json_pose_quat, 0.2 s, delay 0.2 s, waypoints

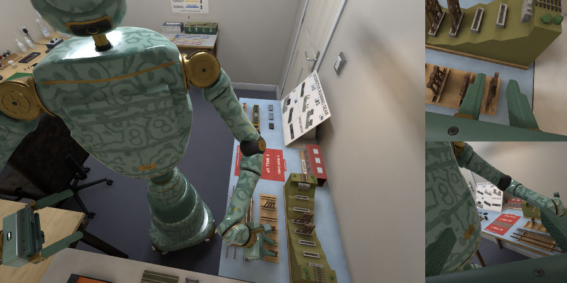R 322 -156 1258, -32 95 -7, 95 31 -5, 110. L 464 369 920, 28 66 -69, 92 -40 -1, 28. Base. Camera 580 146 1726, -63 14 -76, 25 97 -3
{"right": {"position": [0.322, -0.156, 1.258], "rotation": [0.563, -0.441, -0.583, -0.385], "gripper": 0.110}, "left": {"position": [0.464, 0.369, 0.920], "rotation": [0.216, -0.771, -0.504, -0.325], "gripper": 0.028}, "base": [0.000, 0.000, 0.000]}

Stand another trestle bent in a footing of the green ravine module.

{"right": {"position": [0.322, -0.155, 1.258]}, "left": {"position": [0.464, 0.368, 0.915], "rotation": [0.213, -0.771, -0.503, -0.326]}}
